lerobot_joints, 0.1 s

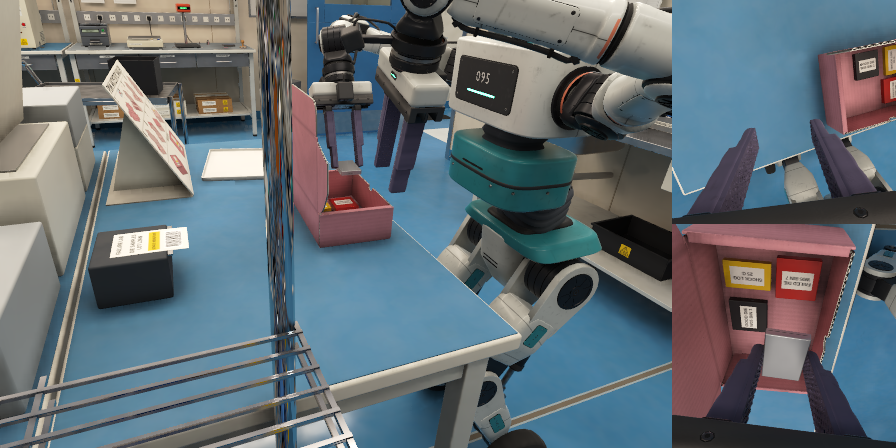R joints 106 36 -97 105 -67 64 -21, 438 -23 124, 2 45 -89, -100 5 1, 43. L joints 122 54 -104 91 -59 93 -143, 465 252 201, -1 -26 -97, -3 -97 26, 56. Torso joints 307. Base. Camera 746 837 431, -28 -85 -45, -95 30 3
{"right_j1.pos": 106.5, "right_j2.pos": 36.4, "right_j3.pos": -97.0, "right_j4.pos": 105.0, "right_j5.pos": -66.7, "right_j6.pos": 64.3, "right_j7.pos": -21.4, "right_grip.pos": 33, "left_j1.pos": 121.7, "left_j2.pos": 53.6, "left_j3.pos": -103.5, "left_j4.pos": 90.7, "left_j5.pos": -58.9, "left_j6.pos": 93.2, "left_j7.pos": -143.0, "left_grip.pos": 44, "t1.pos": 307.0, "forward.pos": 0.0, "left.pos": 0.0, "turn_left.pos": 0.0}

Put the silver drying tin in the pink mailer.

{"right_j1.pos": 105.5, "right_j2.pos": 28.3, "right_j3.pos": -97.7, "right_j4.pos": 101.0, "right_j5.pos": -67.6, "right_j6.pos": 61.8, "right_j7.pos": -20.9, "right_grip.pos": 27, "left_j1.pos": 121.7, "left_j2.pos": 53.6, "left_j3.pos": -103.5, "left_j4.pos": 90.7, "left_j5.pos": -58.8, "left_j6.pos": 93.2, "left_j7.pos": -143.1, "left_grip.pos": 44, "t1.pos": 306.9, "forward.pos": 0.0, "left.pos": 0.1, "turn_left.pos": 0.0}
